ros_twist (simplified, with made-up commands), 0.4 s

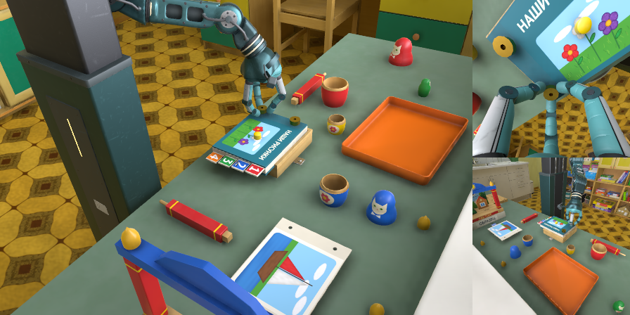R 217 -220 74, -1 0 -100, -35 94 0, 22, tips 0 -20 152, 16 9 152, -17 10 152. Base. Camera -546 -761 670, 60 50 -63, 60 -80 -7

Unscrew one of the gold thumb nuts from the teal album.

twist: {linear: {x: -0.001, y: 0.002, z: -0.001}, angular: {x: 0.01, y: 0.00, z: -1.53}}
gripper: {position: 0.032}
thumb: {thumb_x: 0.000, thumb_y: -0.017, thumb_z: 0.001}
index: {index_x: 0.014, index_y: 0.010, index_z: 0.001}
middle: {middle_x: -0.012, middle_y: 0.008, middle_z: 0.001}
cmd_vel: {linear: {x: 0.000, y: 0.000}, angular: {z: 0.000}}
